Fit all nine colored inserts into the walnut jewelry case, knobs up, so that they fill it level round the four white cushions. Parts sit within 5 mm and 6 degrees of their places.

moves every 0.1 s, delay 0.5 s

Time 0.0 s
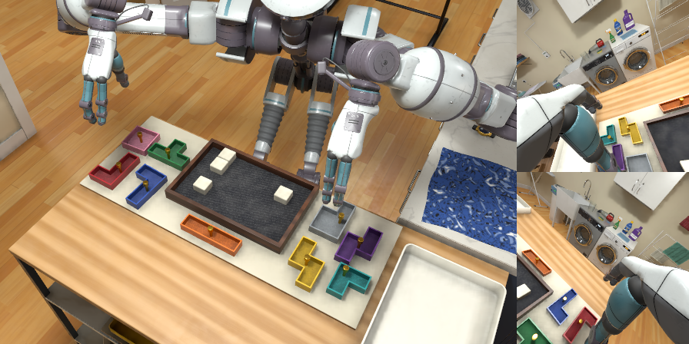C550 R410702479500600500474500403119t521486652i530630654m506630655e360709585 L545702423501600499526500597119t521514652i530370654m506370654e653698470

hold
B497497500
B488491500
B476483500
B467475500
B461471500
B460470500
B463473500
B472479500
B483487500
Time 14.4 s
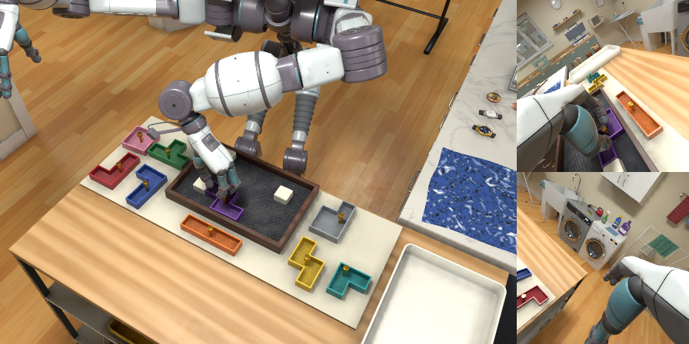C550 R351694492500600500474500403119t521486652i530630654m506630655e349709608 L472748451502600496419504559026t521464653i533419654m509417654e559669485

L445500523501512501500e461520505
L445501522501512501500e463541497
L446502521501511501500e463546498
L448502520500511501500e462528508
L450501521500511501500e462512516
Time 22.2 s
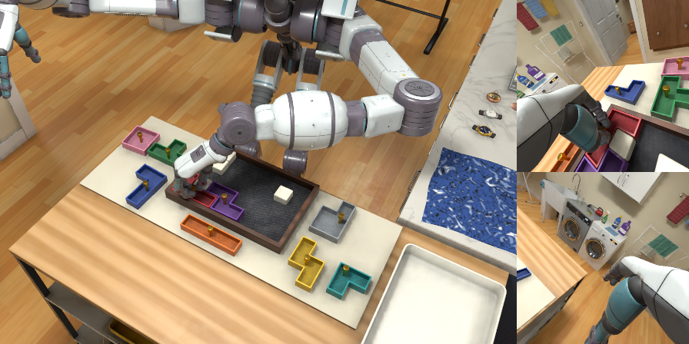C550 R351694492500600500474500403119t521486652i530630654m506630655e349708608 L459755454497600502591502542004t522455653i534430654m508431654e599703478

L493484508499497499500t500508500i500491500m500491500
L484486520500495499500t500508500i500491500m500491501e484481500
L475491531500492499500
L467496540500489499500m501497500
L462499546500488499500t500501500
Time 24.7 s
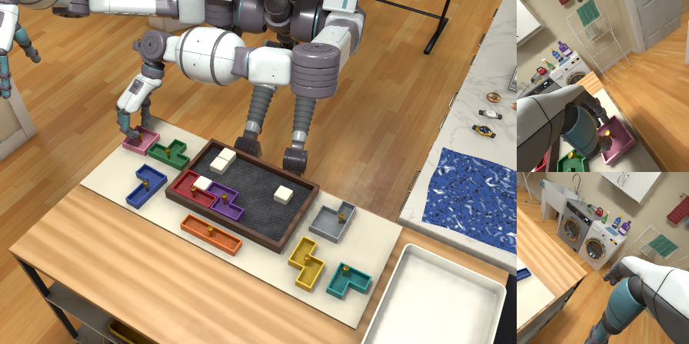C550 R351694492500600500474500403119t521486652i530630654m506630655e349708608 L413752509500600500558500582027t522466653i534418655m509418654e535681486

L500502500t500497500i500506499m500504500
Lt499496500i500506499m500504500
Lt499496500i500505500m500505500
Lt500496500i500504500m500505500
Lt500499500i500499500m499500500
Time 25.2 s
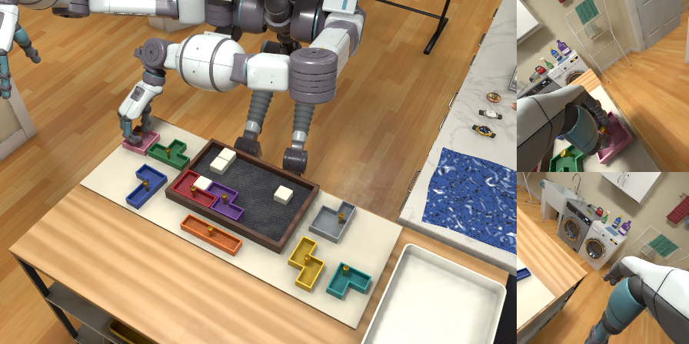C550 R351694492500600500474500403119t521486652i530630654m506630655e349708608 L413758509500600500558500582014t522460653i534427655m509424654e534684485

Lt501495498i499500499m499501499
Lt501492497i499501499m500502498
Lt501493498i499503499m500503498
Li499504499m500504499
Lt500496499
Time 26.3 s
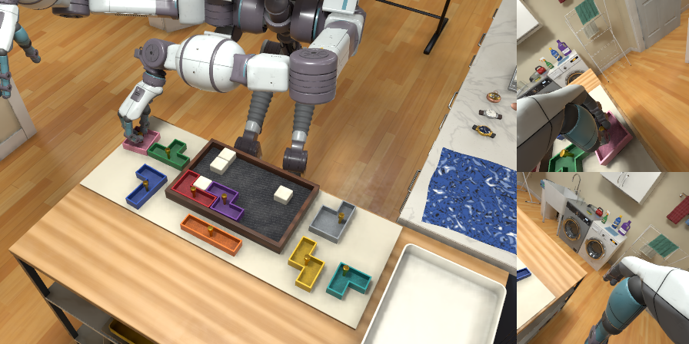C550 R351694492500600500474500403119t521486652i530630654m506630655e349708608 L413758509500600500558500582004t522455653i533433654m509429655e534685485

L513466489500494500500
L526469479500489500500t499495499
L539481468499483500500t499494499i499502500m500503499e532482498
L547494462499480500500m500504498
L550500459500478500500t500494498i499503499
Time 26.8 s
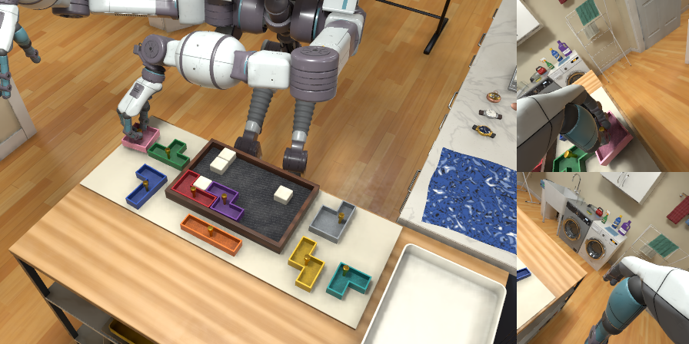C550 R351694492500600500474500403119t521486652i530630654m506630655e349708608 L413753509500600500558500582004t522456653i534434654m509429654e534682485

L550501459500478499500t500493498m500505498
L549500459499478499500
L549501460499477499500e533497498
L550501459499477499500e532498499
L550500459500478499500e532498500
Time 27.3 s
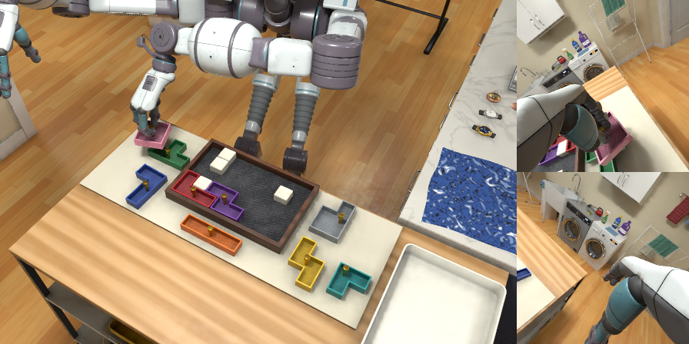C550 R351694492500600500474500403119t521486652i530630654m506630655e349708608 L428741496499600499538502593004t521455653i533433654m509429655e548674485

L550500459500478499500
L550500458499477499500
L550501459499477498500
L549501459499478498500
L549501458499478499500e524502502
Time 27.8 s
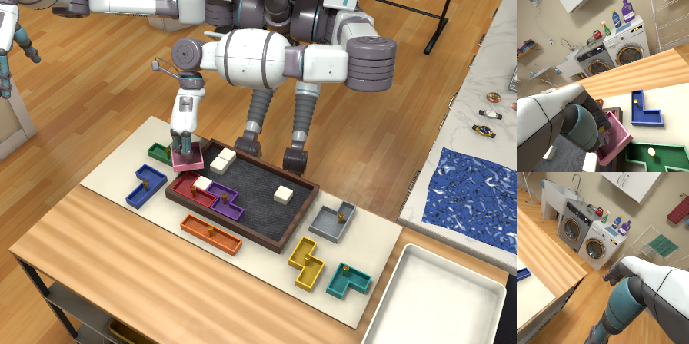C550 R351694492500600500474500403119t521486652i530630654m506630655e349708608 L455741475499600498498502600004t521455653i533434654m510429654e568674483

L550501459499478499500
L549500460499478499500
L545502462500479498500
L537505468500483498500
L528509476499487499500
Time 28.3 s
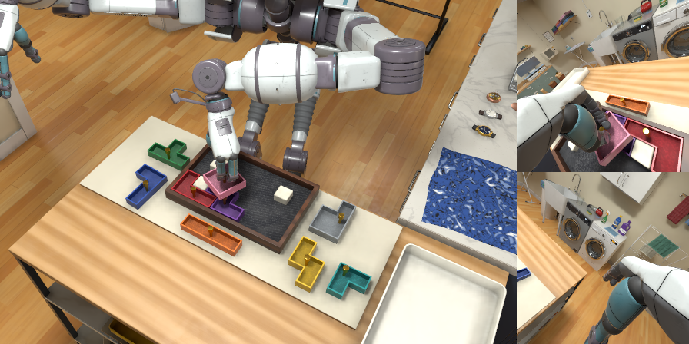C550 R351694492500600500474500403119t521486652i530630654m506630655e349708608 L482741454501600498458502591004t521455653i533434654m510429655e584675483

L517511486499493499500
L507511494499497499500
L501507499
hold
hold
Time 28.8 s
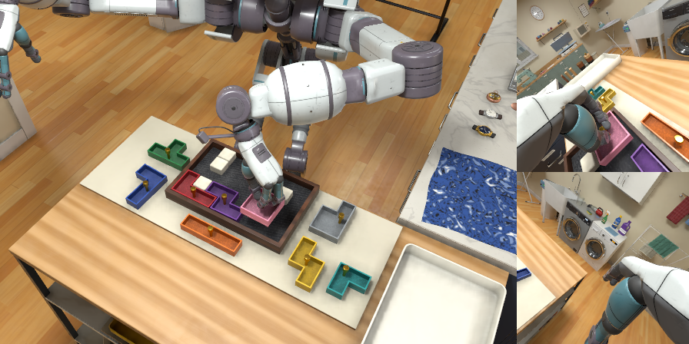C550 R351694492500600500474500403119t521486652i530630654m506630655e349708608 L506742434502600498428503569003t521455653i533434654m510429655e595678484

hold
L500500500
L500502499501503501500
L500504498502506502500e508500502
L500505499
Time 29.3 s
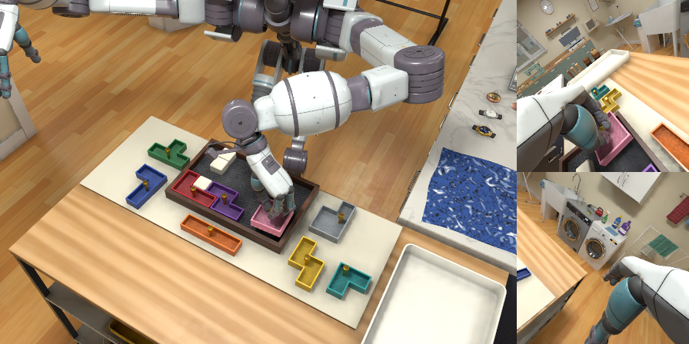C550 R351694492500600500474500403119t521486652i530630654m506630655e349708608 L511746431503600497423504564003t521455653i533434654m510429655e596681483

L501504500
L500505500
L500505500
L500505500
L500505500
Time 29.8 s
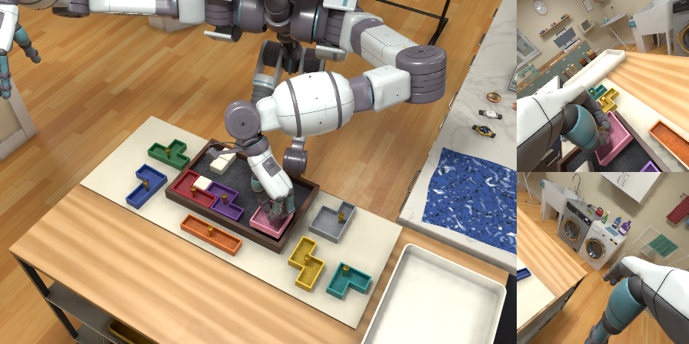C550 R351694492500600500474500403119t521486652i530630654m506630655e349708608 L511747430502600499427502568003t521455653i533434654m510429655e598681483

L500506500
L500506499
L500505499
L501505499
L501505499
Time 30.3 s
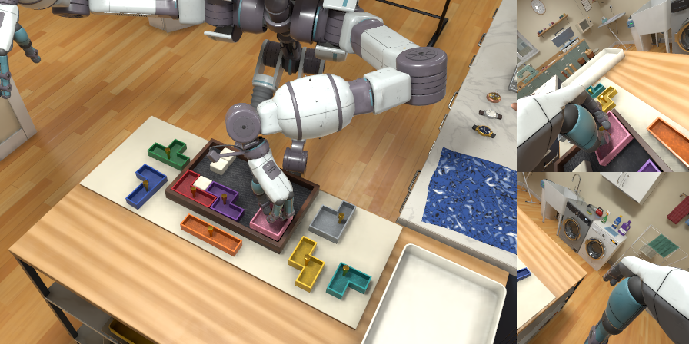C550 R351694492500600500474500403119t521486652i530630654m506630655e349708608 L511750430501600499427502568003t521455653i533434654m510429655e598682483

L501506498
L500506499
L500506500t499493498m499506497
hold
L500501500
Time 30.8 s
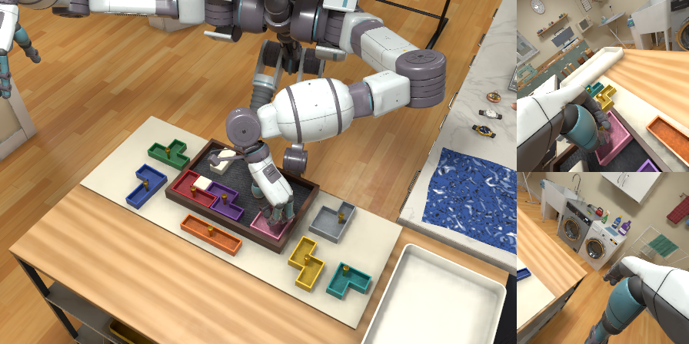C550 R351694492500600500474500403119t521486652i530630654m506630655e349708608 L511753430502600499427502568003t521455653i533434654m510429655e598684483

Li500502500
hold
Lt500495499i500501500m500504499
Lt500498500m500501500
L500499500t500501500i500499500m500499500
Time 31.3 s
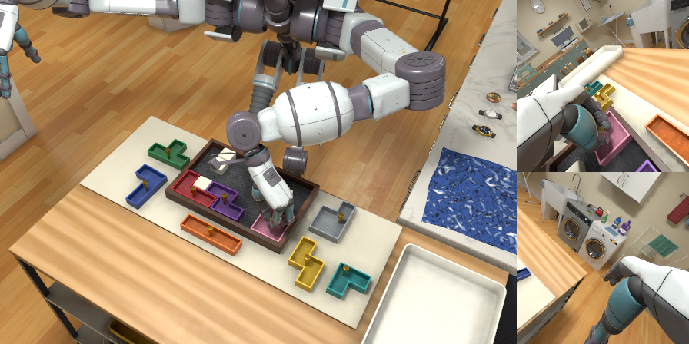C550 R351694492500600500474500403119t521486652i530630654m506630655e349708608 L511755430501600499427502568003t521455653i533434654m509429654e598685482

hold
L500498499i500499499m500499499
L500495500t500501500i500498500
L499492500t500503500i500496500m500497500
L497488500t500507499i500491500m500493500
L492485499t500509500i500488500m500491500
L479486498500498500500t500506500
L466490496500497501500i500494501
L453495495501496501500e450487497
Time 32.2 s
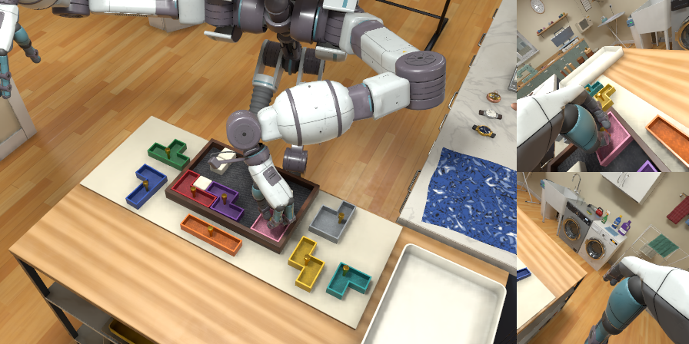C550 R351694492500600500474500403119t521486652i530630654m506630655e349708608 L511754429501600499427502568008t521458653i534432654m509427654e598684482

L448499494501495500500i500499500e440483500
L446499494500495500500e438491500
L450501495499495500500
L459504496499496501500
L469507496500497501500
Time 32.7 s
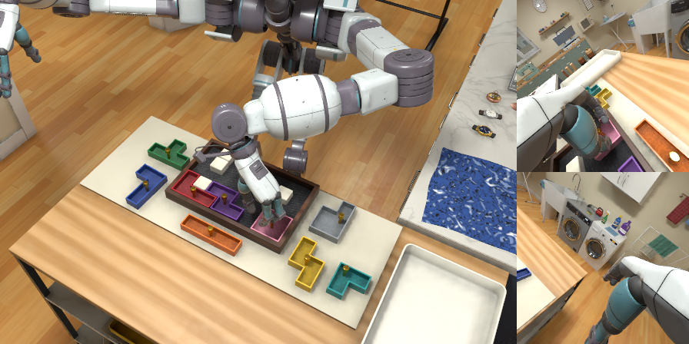C550 R351694492500600500474500403119t521486652i530630654m506630655e349708608 L500747428500600499425501566027t521466653i534419655m509418654e590682481

L482509497500498501500
L492509499
L499505500
hold
L500500500
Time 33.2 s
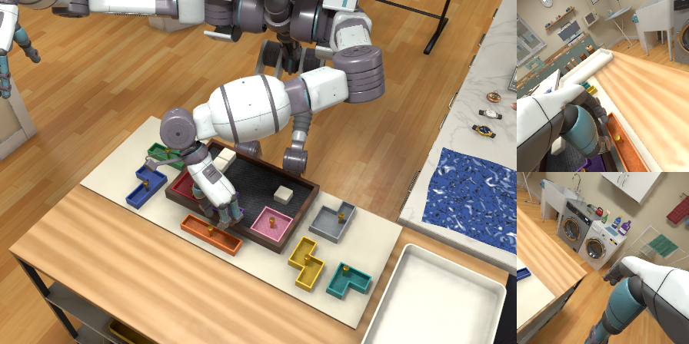C550 R351694492500600500474500403119t521486652i530630654m506630655e349708608 L475748425500600500419500559027t521466653i534419654m509418654e560680481

hold
hold
hold
L501509500t501497500i500503500m500502500
L501516500t501495500i500504500m500504500
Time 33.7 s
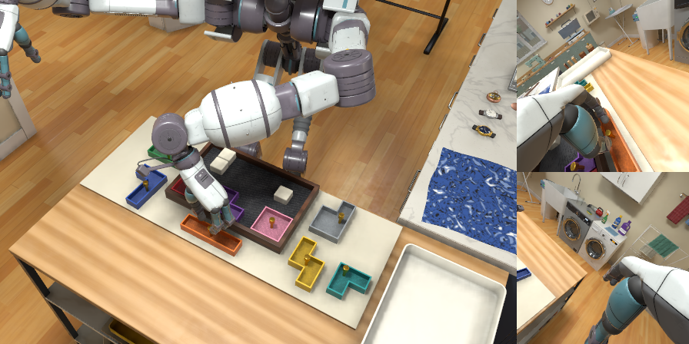C550 R351694492500600500474500403119t521486652i530630654m506630655e349708608 L471751425500600500418500558028t521466653i534419654m509418654e555682481

L500518500i500504500
L499512500t500496500i500505500m500504500
L500506500t500497500i500505500m500504500
Lt500497500i500505500m500504500
Lt500496500i500505500m500504500
Li500505500m500504500
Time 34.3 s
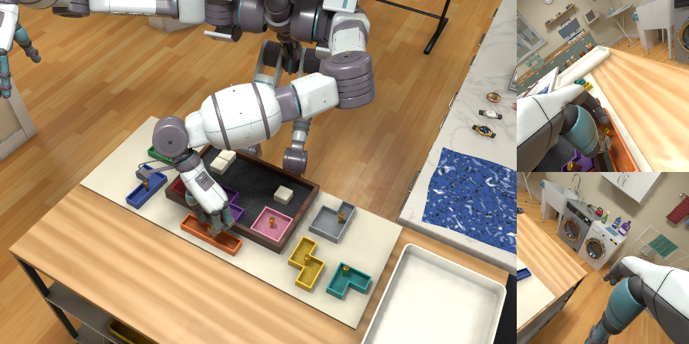C550 R351694492500600500474500403119t521486652i530630654m506630655e349708608 L471755425500600500418500558023t521464653i534421654m509420654e555684480

Lt500496500i500505500m500504500
Lt500496500m500504500
Lt499500500i499501500m500499500
Lt500497499i499502499m500501499
Lt500493497i499504498m500502498
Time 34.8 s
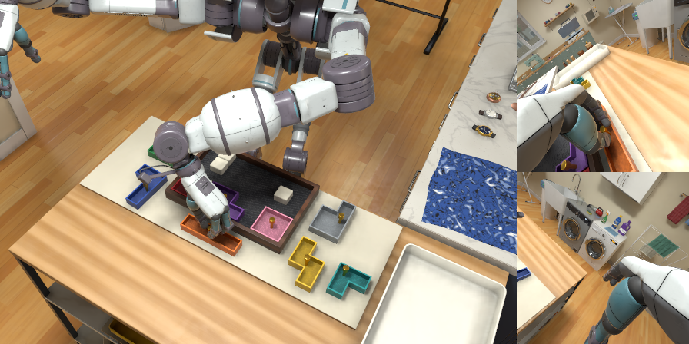C550 R351694492500600500474500403119t521486652i530630654m506630655e349708608 L471758425500600500418500558011t522458653i534428655m509426654e555686479

Lm500503499
Lt501493498m500504499
hold
hold
L500495500
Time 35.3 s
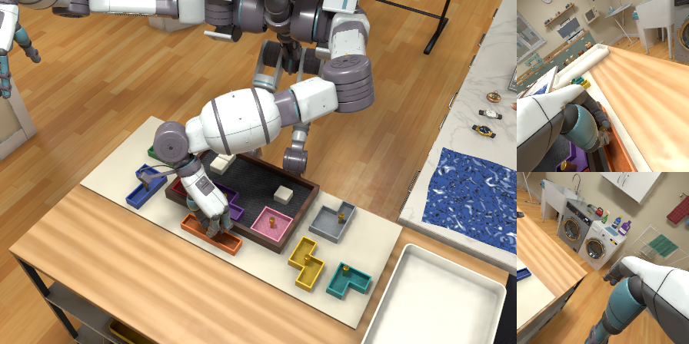C550 R351694492500600500474500403119t521486652i530630654m506630655e349708608 L471758425500600500418500558005t521456653i534432654m509429654e555686479

L499489500
L499479500
L502470502
L512466510e512476506
L523469519e523463511
L534480529499500499500e535467510
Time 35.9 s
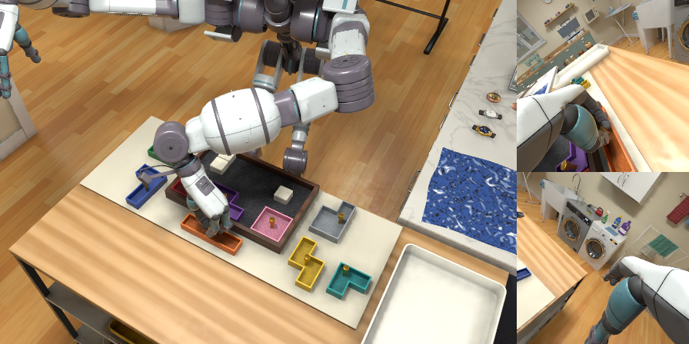C550 R351694492500600500474500403119t521486652i530630654m506630655e349708608 L471757425500600500418500558004t521455653i534433654m509429654e555685480

L541491537e544479507
L545499539e547488505
L546501539501500499500e547491506
L545501539e546492508
L545500540500499498500
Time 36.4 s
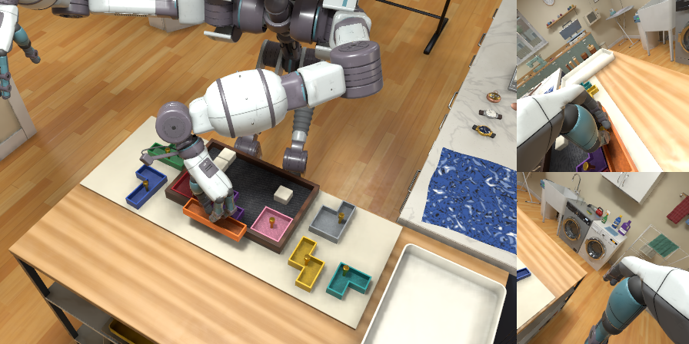C550 R351695492500600500474500403119t521486652i530630654m506630655e349708608 L476743429500600500418500558004t522455653i534433654m509429654e560674483

L544500539
L541501536
L534506529501500498500e531499508
L526509522e521500506
L514511513e511503502
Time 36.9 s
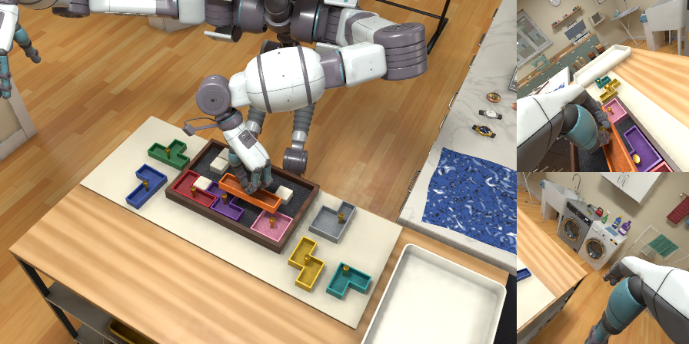C550 R351694492500600500474500403119t521486652i530630654m506630655e349708608 L498741449501600498419502558004t522455653i534433654m509429654e585666487

L506511506e504505499
L501507501e500503498
Le499500499
L500500500
hold
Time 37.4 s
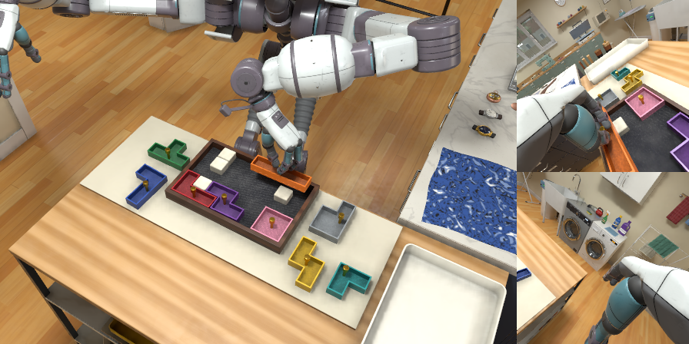C550 R351694492500600500474500403119t521486652i530630654m506630655e349708608 L518743466502600496418504558004t522455653i534433654m509429654e604665492

Li499502500m499505498
L500502499501500500500
L500504499502501500500
L500505500502501500500
L500504500
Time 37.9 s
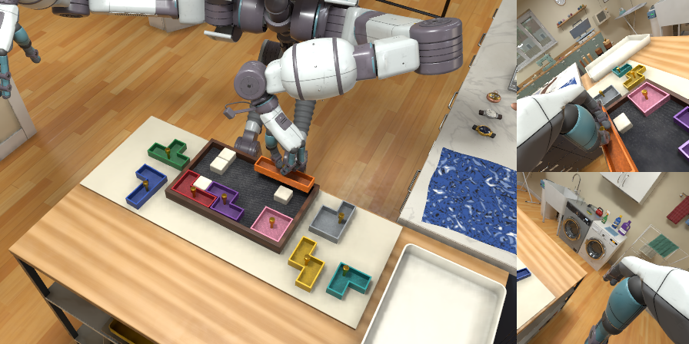C550 R351694492500600500474500403119t521486652i530630654m506630655e349708608 L519746467503600497418504558004t522455653i534433654m509429654e605666492

L500504500
L500505500
L500506500
L500506500
L500506500
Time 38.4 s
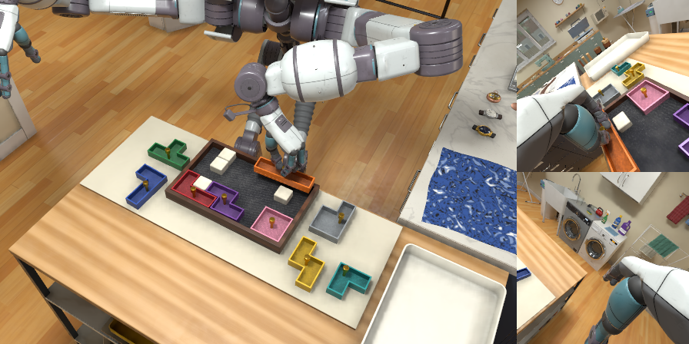C550 R351694492500600500474500403119t521486652i530630654m506630655e349708608 L519747467503600499419503558003t522455653i534432655m508430654e605667491

L500499500
Li499504498m500502499
hold
hold
hold
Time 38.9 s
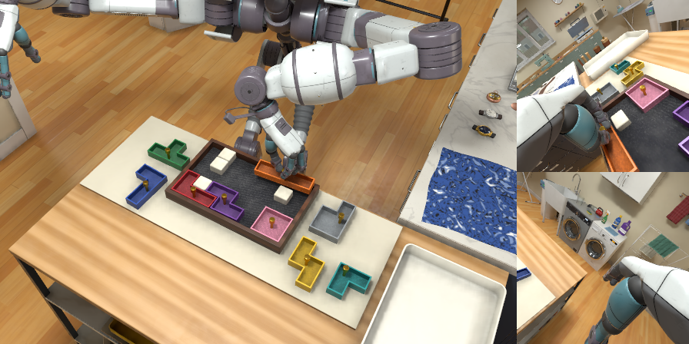C550 R351694492500600500474500403119t521486652i530630654m506630655e349708608 L519750467503600499419503558003t522455653i534432655m508431654e605669490

hold
L499497501499501501500
L500493501498502501500
L501493501496503502500
L501495502494505504500
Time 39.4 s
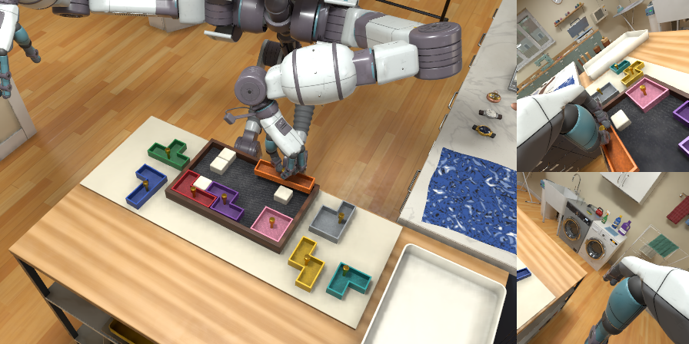C550 R351694492500600500474500403119t521486652i530630654m506630655e349708608 L519750467503600500419503558003t522455653i534431655m508431653e605669490

L501497502494505504500
L501498501496504503500
L500500500498502502500
hold
L500500500t499494499
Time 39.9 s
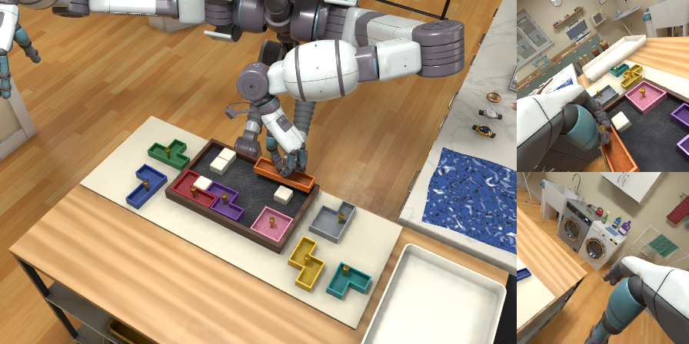C550 R351694492500600500474500403119t521486652i530630654m506630655e349708608 L519748467501600495421504561003t522455653i534431655m508431653e606668491

hold
hold
L500502500
L501504500
L501504500
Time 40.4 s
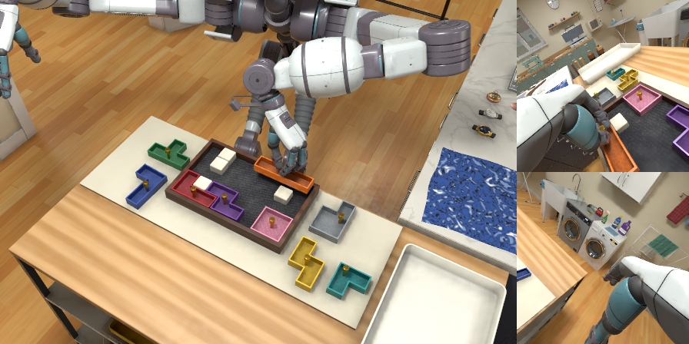C550 R351694492500600500474500403119t521486652i530630654m506630655e349708608 L519747467496599490424504565003t522455653i534431655m508431653e610668493

L500503500499500500500
L500504501
L500505501
L500505500
L500505500
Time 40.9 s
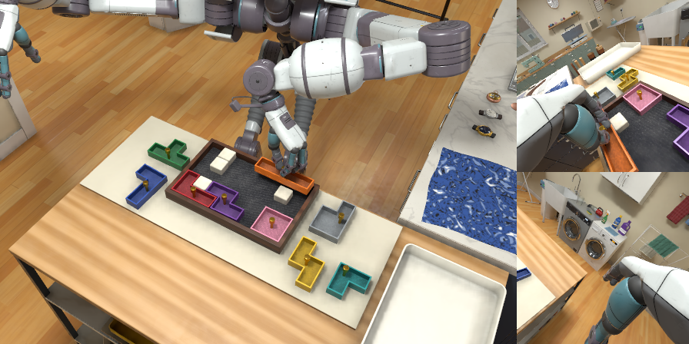C550 R351694492500600500474500403119t521486652i530630654m506630655e349708608 L519748467496599490424504565003t521455653i534432655m508430654e610669492

L500505500
L500505500
L501506500
L501506500
L501505500500501500500
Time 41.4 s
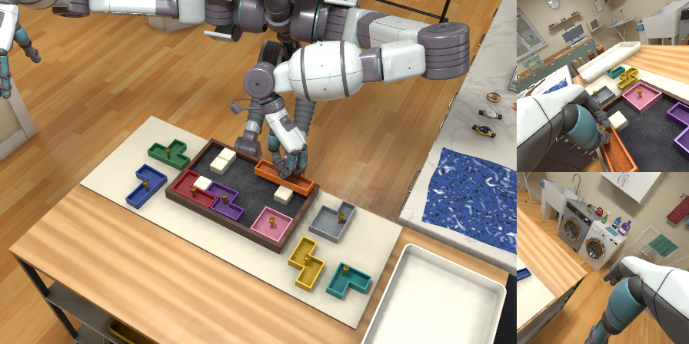C550 R351694492500600500474500403119t521486652i530630654m506630655e349708608 L519750468496599489424504565003t521455653i534432655m508431653e610670492

L501505500e500498501
L501506500e499499500
L500505500
L500503500
hold
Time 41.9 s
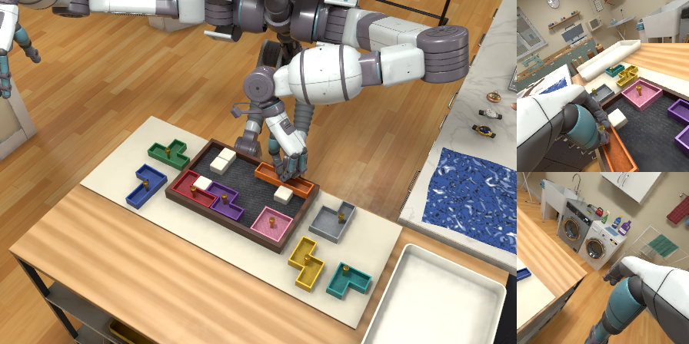C550 R351694492500600500474500403119t521486652i530630654m506630655e349708608 L520754467496599489424504565003t521455653i534432655m508431653e610672491

Lt500494498m500501500
hold
Lt500495498i499503499
Lt500499500i500501500m500501500
L501500500t500501500i500499500m500500499
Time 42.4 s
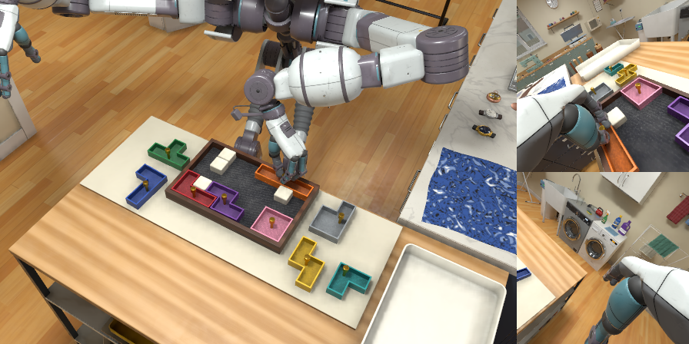C550 R351694492500600500474500403119t521486652i530630654m506630655e349708609 L520756467496599489424504565003t521455653i534431655m508430654e610672491

L501499500m500499500
L500498500t500501500i500499500
L500495501t500501500i500499500m500498500
L499492501t500503500i500497500m500497500
L497487501500502500500t500506500i500491500m500493500
L492482502501505500500t500508500i500489500m500490501
L477484507501513500500i500492500
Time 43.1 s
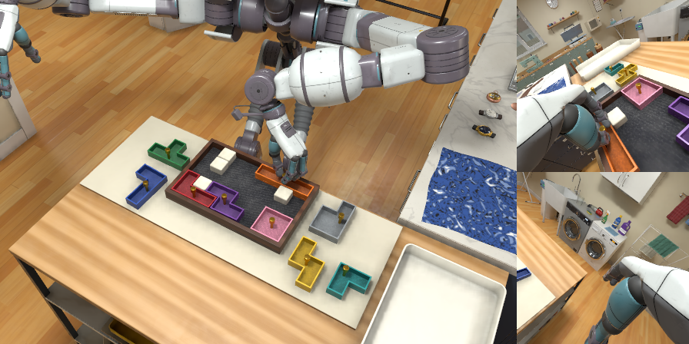C550 R351694492500600500474500403119t521486652i530630654m506630655e349708609 L520755467496599489424504565006t521457653i534430655m508429654e610672491

L462489512501521499500e481490498
L449496515501528499500m501499500e475493495
L441498517502533499500e472496494
L438501518502535499500e472507489
L438500519502536499500e473519485
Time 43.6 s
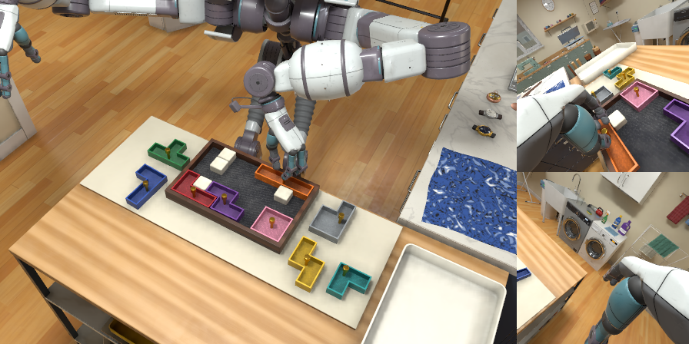C550 R351694492500600500474500403119t521486652i530630654m506630655e349708609 L517749468496599490428504569023t521463653i534420655m508420654e610670492

L438501519502536499500
L438501518501535500500
L437500519501535500500
L437500519501535500500e468507494
L439500518500535500500
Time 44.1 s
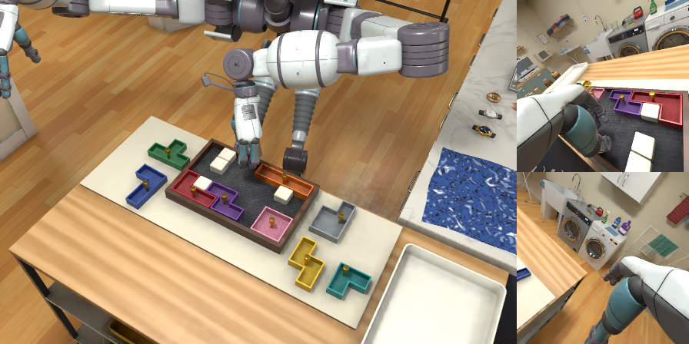C550 R351694492500600500474500403119t521486652i530630654m506630655e349708608 L489747477496600496476503597027t521465653i534418655m509418654e597667489

L443501517500533500500
L453504514500527500500
L464507511500520500500
L478510507500512501500e487509497
L490511503500506501500
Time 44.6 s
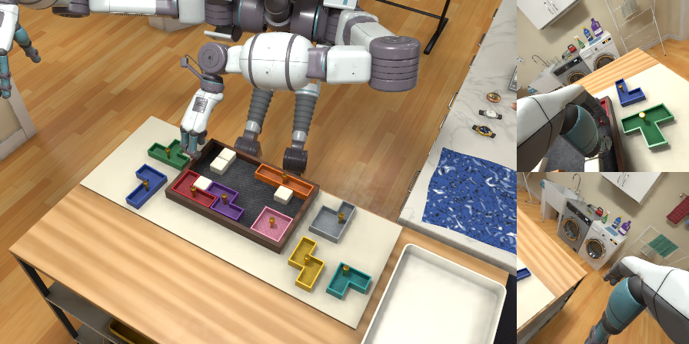C550 R351694492500600500474500403119t521486652i530630654m506630655e349708608 L456747487499600500539500592027t521465653i534418655m509418654e580673483

hold
L500503500
hold
hold
L500509500t501498500i500503500m500502500
